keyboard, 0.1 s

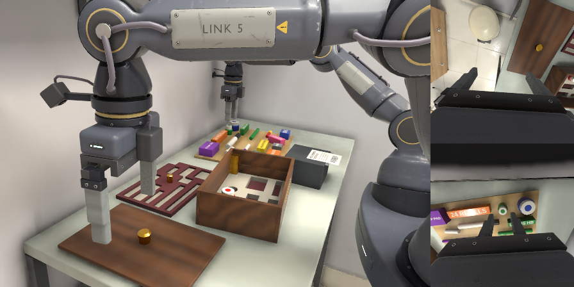R 74 336 1192, 0 100 0, 39 1 92, 36. L -105 239 380, 0 100 0, 26 0 96, 110. Base. Camera 416, 2 35 94, 100 -5 0

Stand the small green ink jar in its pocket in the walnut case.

R> f3 w1
